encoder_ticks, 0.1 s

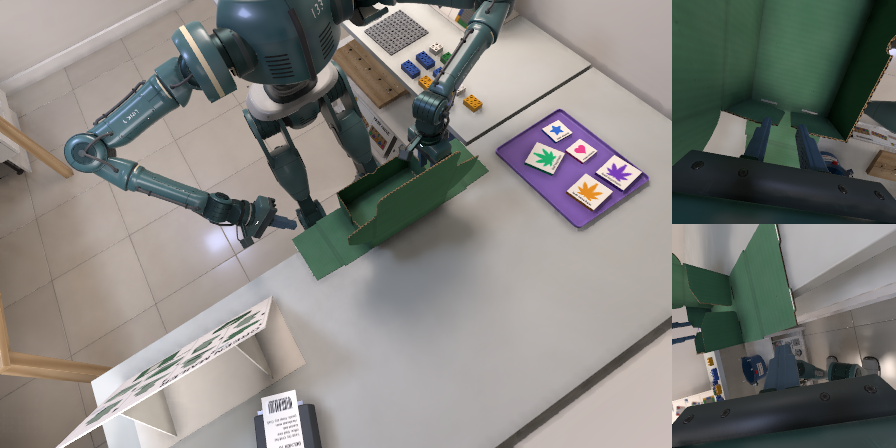R joints 38 85 -80 123 103 -18 17, 337 -231 816, 33 65 -68, 0 -72 -69, 0. L joints 91 40 -103 109 82 -76 -19, 439 148 885, 8 0 -100, -100 -2 -8, 34. Torso joints 381. Base. Camera 875 -247 1765, -44 11 -89, 51 85 -14
2478,3013,1142,3450,3225,1846,2247,0,3082,2506,876,3286,2984,1180,1830,34,381,0,0,2048

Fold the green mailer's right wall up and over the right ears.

2425,2962,1153,3356,3385,1865,2050,0,3071,2502,868,3276,2982,1184,1825,36,380,0,0,2048
